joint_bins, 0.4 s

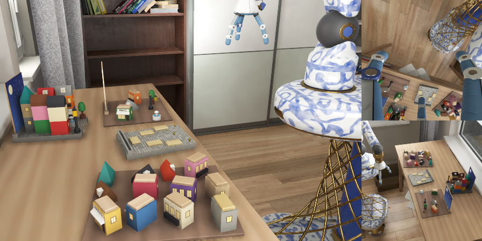R joints 1 3 -57 121 3 58 -149, 248 -281 292, 0 0 -100, 0 100 0, 142, tips 0 -82 147, 71 41 147, -71 41 147. Torso joints 531. Base. Camera 627 889 447, -11 -92 -37, -99 12 -1

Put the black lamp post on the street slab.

128 127 128 128 127 128 129 255 128 128 128 128 128 128 128 128 128 128 193 110 146
